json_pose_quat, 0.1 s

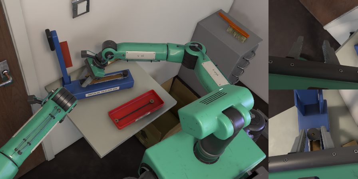R 683 99 92, 9 57 -81, 99 -14 1, 36. L 511 344 177, 30 29 -91, 69 -72 -1, 46. Base. Camera -94 466 1216, 45 -40 -80, -53 -84 12
{"right": {"position": [0.683, 0.099, 0.092], "rotation": [0.197, -0.717, -0.627, -0.232], "gripper": 0.036}, "left": {"position": [0.511, 0.344, 0.177], "rotation": [0.083, -0.906, -0.365, -0.198], "gripper": 0.046}, "base": [0.000, 0.000, 0.000]}

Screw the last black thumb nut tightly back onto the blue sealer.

{"right": {"rotation": [0.237, -0.588, -0.749, -0.190]}, "left": {"position": [0.511, 0.345, 0.177]}}
